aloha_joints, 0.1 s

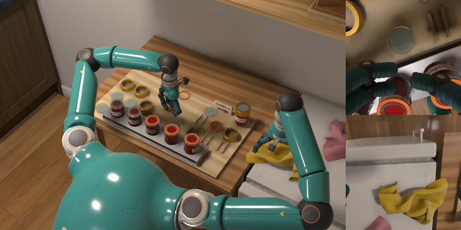R joints 152 103 -86 113 122 -113 -43, 375 -344 236, 0 0 -100, 0 100 0, 126, tips 0 -75 146, 12 74 147, -12 74 147. L joints 128 65 -76 110 -70 94 -41, 458 121 113, 0 1 -100, -43 -90 0, 13, tips 0 16 130, 12 -14 131, -12 -14 131. Torso joints 363. Base. Camera -513 -597 1383, 55 40 -73, 56 -83 -4
[2.241, 1.134, -1.318, 1.918, -1.228, 1.643, -0.712, 0.10, 0.000, 0.016, 0.130, 0.012, -0.014, 0.131, -0.012, -0.014, 0.131, 2.646, 1.801, -1.494, 1.968, 2.131, -1.976, -0.747, 1.00, 0.000, -0.075, 0.146, 0.012, 0.074, 0.147, -0.012, 0.074, 0.147, 0.363, 0.000, 0.000, 0.000]

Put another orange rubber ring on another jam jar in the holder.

[2.233, 0.983, -1.339, 1.755, -1.283, 1.631, -0.733, 0.11, 0.000, 0.016, 0.129, 0.012, -0.014, 0.130, -0.012, -0.015, 0.131, 2.647, 1.801, -1.494, 1.967, 2.132, -1.976, -0.747, 1.00, 0.000, -0.075, 0.146, 0.012, 0.074, 0.147, -0.012, 0.074, 0.147, 0.363, 0.000, 0.000, 0.000]
